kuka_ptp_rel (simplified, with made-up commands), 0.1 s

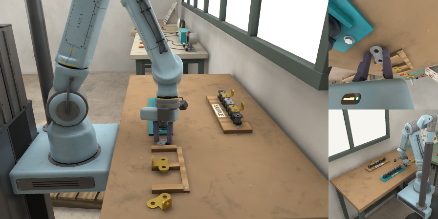R joints -14 14 -27 141 -24 28 108, 359 -98 17, 0 -24 -97, 93 -36 8, 29. Torso joints 461. Camera 316 -816 422, 4 92 -40, 100 -5 0

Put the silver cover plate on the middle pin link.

GRIP(15.5)
